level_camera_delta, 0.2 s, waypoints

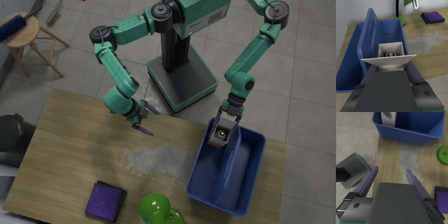R -59 927 237, 50 86 -12, -24 0 -97, 80. L 221 971 204, -29 61 -73, -93 0 36, 61. Camera 1130, 0 96 29, 100 0 0

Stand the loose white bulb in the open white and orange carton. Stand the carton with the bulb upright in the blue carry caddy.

R500500500500500500500 L500528500500500500498
